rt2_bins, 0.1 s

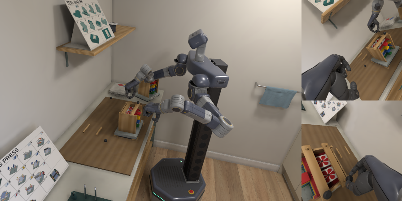R 485 -61 252, 0 0 -100, 98 19 0, 6, tips 15 31 124, 16 59 124, 7 45 63, -10 43 56, -22 41 51. L 402 379 356, 18 -19 -97, -68 68 -26, 19, tips 16 -23 107, 17 -71 107, 6 -43 74, -10 -40 66, -21 -39 60. Base. Camera 587 1375 1024, -16 -86 -48, -99 13 9

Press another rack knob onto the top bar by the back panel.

0 128 128 128 128 128 128 255 128 128 128 128 128 128 128 128 128 128 128 128 128 128 128 128 128 128 128 128 128 204 128 128 128 128 128 128 128 128 128 128 128 128 128 128 128 128 128 128
